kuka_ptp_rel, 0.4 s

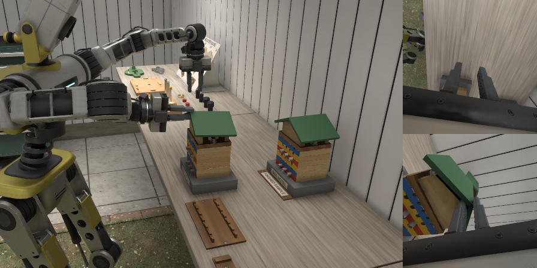R joints 101 2 -113 118 3 -84 25, 441 128 242, 88 46 -10, 9 5 99, 14. L joints 123 77 -109 102 -80 101 -38, 390 410 232, 0 0 -100, 89 46 0, 30. Torso joints 435. Base. Camera 717 -944 666, -20 89 -41, 97 22 1

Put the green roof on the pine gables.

R: PTP_REL {A1 -2.80, A2 -1.39, A3 -3.74, A4 -0.96, A5 -7.88, A6 -3.73, A7 2.71}
R: GRIP(0.4)
